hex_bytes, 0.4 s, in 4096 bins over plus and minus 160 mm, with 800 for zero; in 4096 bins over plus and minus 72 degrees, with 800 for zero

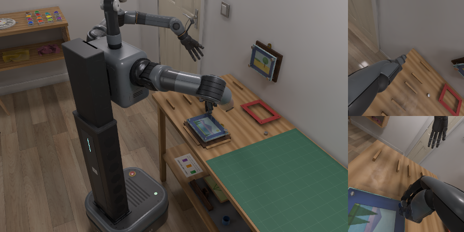R 195 1011 1339, -1 100 0, -10 0 99, 8, tips 17 33 123, 25 62 125, 6 53 124, -14 43 56. L 158 839 1675, 56 50 -67, -22 -68 -69, 27, tips 58 -103 74, 33 -140 101, 6 -153 101, -22 -144 97. Base. Camera 1867, 0 61 79, 100 0 0

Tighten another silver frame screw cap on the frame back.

81F80F7F5803801700E247DC73C83680C8BB839800858825800800800800800800800800800BA1800800800800800800800800800800800800800800800
